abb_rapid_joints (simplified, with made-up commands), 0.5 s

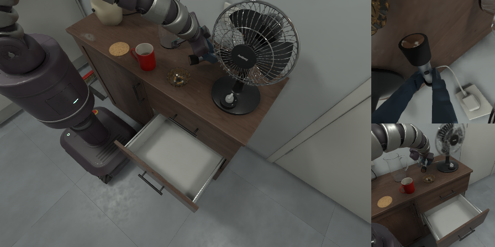R joints -74 16 31 15 -5 10 -33, 543 554 523, 20 61 -76, -78 57 26, 29. Torso joints 114. Camera 852 -67 1109, -28 38 -88, 80 61 1
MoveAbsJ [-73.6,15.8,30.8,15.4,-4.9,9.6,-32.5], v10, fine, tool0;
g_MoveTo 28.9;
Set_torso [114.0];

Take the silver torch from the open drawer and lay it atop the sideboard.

MoveAbsJ [-70.4,16.8,29.2,16.5,2.8,8.0,-38.9], v60, fine, tool0;
g_MoveTo 17.9;
